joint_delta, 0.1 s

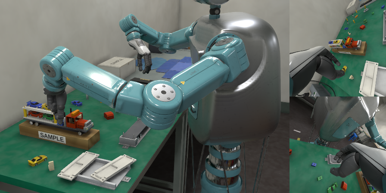R joints 53 57 -29 119 115 -104 -63, 342 -246 181, 0 1 -100, -54 84 0, 27, tips 15 26 124, 24 68 125, 6 67 125. L joints 77 49 -50 79 91 -78 -35, 586 285 181, 0 0 -100, -53 85 0, 9, tips 15 -29 124, 15 -64 125, 6 -44 74. Torso joints 264. Base. Camera 308 1164 589, 2 -93 -36, -100 -2 1

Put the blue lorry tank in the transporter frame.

R489511469503485518467500t500500500i500500499m500500500 L481491496478495520476501t500500500i499500500m500500500 B500500500
